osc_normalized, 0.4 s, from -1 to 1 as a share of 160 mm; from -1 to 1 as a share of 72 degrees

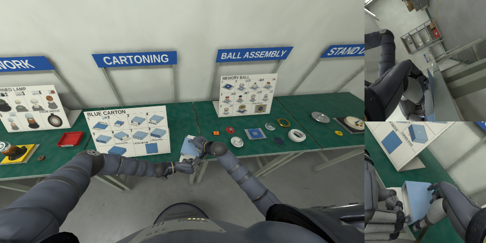R 463 -121 37, 10 6 -99, 87 47 12, 73, tips 15 -12 123, 15 108 122, 6 43 74, -10 40 66, -21 39 59. L 405 -117 23, 68 -71 -19, 71 70 -7, 0, tips 21 -44 80, 17 -50 125, 6 -43 75, -10 -40 66, -22 -39 60. Base. Head -6 50. Camera 126 -8 712, 64 -7 -77, -10 -99 0

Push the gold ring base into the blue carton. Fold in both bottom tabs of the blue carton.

[0.000, 0.000, 0.000, 0.000, 0.000, 0.000, -0.19, 0.000, 0.000, 0.000, 0.003, -0.034, 0.009, 0.000, 0.000, 0.000, 0.000, 0.000, 0.000, 0.000, 0.000, 0.000, 0.024, -0.017, -0.002, -0.001, 0.001, -0.002, 1.00, 0.000, 0.000, 0.000, -0.004, 0.007, 0.000, 0.000, 0.000, 0.000, 0.000, 0.000, 0.000, 0.000, 0.000, 0.000, 0.000, 0.000, 0.000, 0.000, 0.000]
